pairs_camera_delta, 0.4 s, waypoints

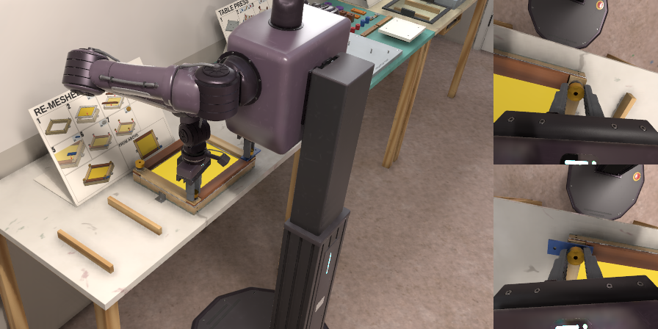R 7 -43 1810, -6 79 61, -35 55 -76, 25. L -150 80 1630, -7 79 60, -43 52 -74, 25. Base. Camera 1131, 7 -79 -61

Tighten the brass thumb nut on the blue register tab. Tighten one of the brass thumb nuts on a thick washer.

R: position x=+0 y=+0 z=-2 rotation rx=+0.0 ry=-0.3 rz=-0.3 grip=+15 | L: position x=-1 y=-2 z=+1 rotation rx=+0.1 ry=-0.4 rz=-0.2 grip=+15
